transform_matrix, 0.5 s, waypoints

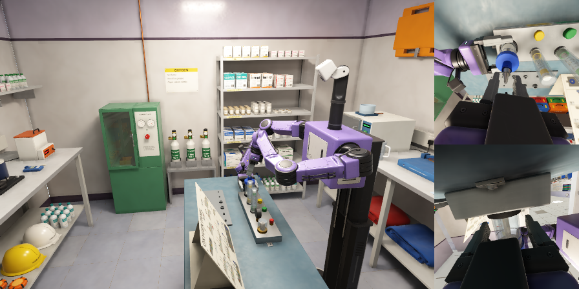R 433 -140 78, -3 99 -15, -100 -3 -1, 78. L 437 -142 183, 26 -6 -96, 23 97 0, 32. Base. Camera 727 1163 792, -8 -95 -32, -100 9 -1
right matrix: 0.012 -0.999 -0.033 0.433 -0.151 -0.034 0.988 -0.140 -0.988 -0.007 -0.151 0.078; gripper: 0.078
left matrix: -0.940 0.227 0.255 0.437 0.219 0.974 -0.061 -0.142 -0.262 -0.001 -0.965 0.183; gripper: 0.032
base: 0.000 0.000 0.000

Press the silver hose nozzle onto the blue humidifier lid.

right matrix: 0.013 -0.999 -0.033 0.435 -0.153 -0.034 0.988 -0.200 -0.988 -0.008 -0.154 0.095
left matrix: -0.940 0.227 0.255 0.409 0.219 0.974 -0.060 -0.075 -0.262 -0.001 -0.965 0.262; gripper: 0.060
